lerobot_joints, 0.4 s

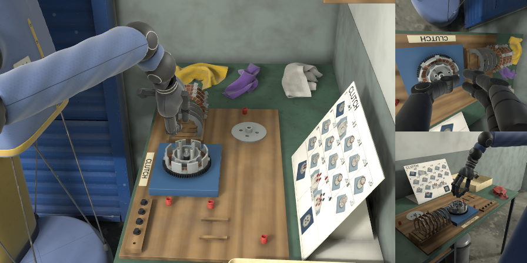R joints 114 49 -104 124 -56 22 81, 632 -81 972, -1 48 -88, -4 88 48, 5, tips 0 -14 175, 15 12 177, -15 13 177. Torso joints 551. Base. Camera 1049 -1318 1805, -23 80 -56, 96 26 -3
{"j1.pos": 114.1, "j2.pos": 49.0, "j3.pos": -103.6, "j4.pos": 124.1, "j5.pos": -56.0, "j6.pos": 21.9, "j7.pos": 80.8, "grip.pos": 3, "thumb_x.pos": 0.0, "thumb_y.pos": -14.3, "thumb_z.pos": 175.5, "index_x.pos": 15.2, "index_y.pos": 12.2, "index_z.pos": 177.4, "middle_x.pos": -15.2, "middle_y.pos": 13.3, "middle_z.pos": 177.4, "t1.pos": 551.1, "forward.pos": 0.0, "left.pos": 0.0, "turn_left.pos": 0.0}

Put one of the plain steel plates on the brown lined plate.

{"j1.pos": 112.5, "j2.pos": 35.3, "j3.pos": -97.8, "j4.pos": 121.7, "j5.pos": -64.0, "j6.pos": 21.4, "j7.pos": 82.8, "grip.pos": 5, "thumb_x.pos": 0.0, "thumb_y.pos": -16.0, "thumb_z.pos": 176.4, "index_x.pos": 15.2, "index_y.pos": 13.7, "index_z.pos": 178.4, "middle_x.pos": -15.2, "middle_y.pos": 14.4, "middle_z.pos": 178.1, "t1.pos": 550.1, "forward.pos": 0.0, "left.pos": 0.0, "turn_left.pos": 0.0}
